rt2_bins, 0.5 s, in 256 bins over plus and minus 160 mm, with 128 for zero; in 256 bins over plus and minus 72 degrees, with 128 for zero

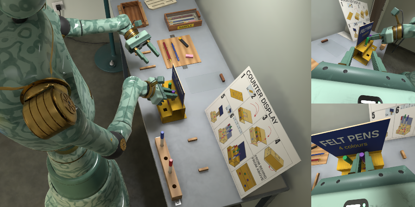R 477 14 125, 82 -3 -57, -3 -100 1, 12. L 450 204 168, 34 -91 -25, -94 -35 -1, 50. Base. Camera 113 -744 1268, 20 53 -82, 94 -35 0

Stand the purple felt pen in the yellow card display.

0 111 128 153 128 128 128 191 128 128 128 128 128 128 138 128 128 128
